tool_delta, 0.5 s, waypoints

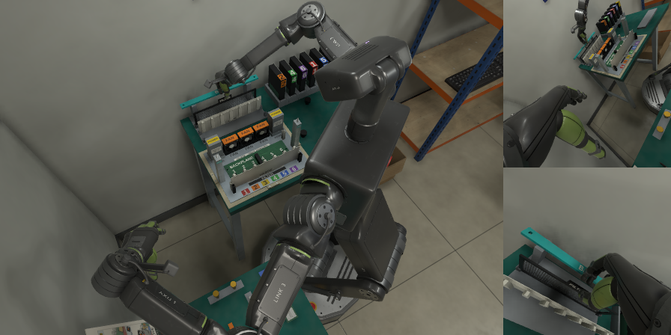R -133 1036 992, 0 100 0, -47 0 88, 17, tips 15 31 124, 23 63 125, 6 63 125, -10 41 66, -22 39 59. L -260 865 283, 2 100 1, 0 1 -100, 96, tips 15 12 123, 21 -106 124, 4 -106 125, -13 -107 122, -28 -104 102. Base. Camera 1136, -2 85 53, 100 2 0

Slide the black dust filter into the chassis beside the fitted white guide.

R501499529499501500484t500507500i500491500m500490500l500500500 L500500500 B500500500
